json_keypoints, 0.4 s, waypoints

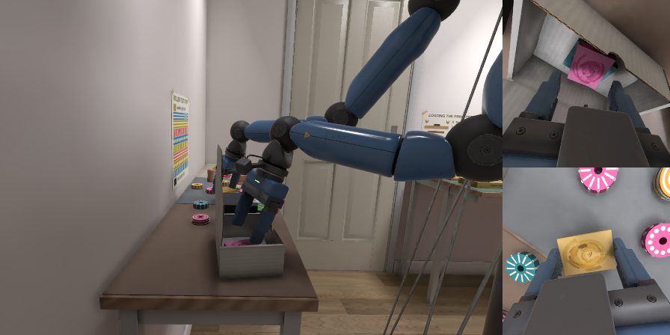R 636 -399 828, 27 -22 -94, -62 -78 0, 72. L 520 5 842, 34 8 -94, -59 79 -14, 68. Base. Camera 485 569 1077, 6 -98 -17, -100 -6 4
{"right": {"points": [603.7, -372.9, 940.5, 664.8, -362.6, 827.8, 607.4, -434.9, 828.0]}, "left": {"points": [479.7, -4.7, 954.7, 494.4, 40.3, 836.0, 546.3, -29.6, 848.5]}, "base": [0.0, 0.0, 0.000]}

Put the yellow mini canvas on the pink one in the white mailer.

{"right": {"points": [576.4, -302.8, 1001.5, 629.6, -280.1, 887.4, 592.5, -360.3, 888.4]}, "left": {"points": [474.5, 85.6, 1026.0, 484.9, 74.3, 904.4, 528.1, 54.9, 920.2]}}
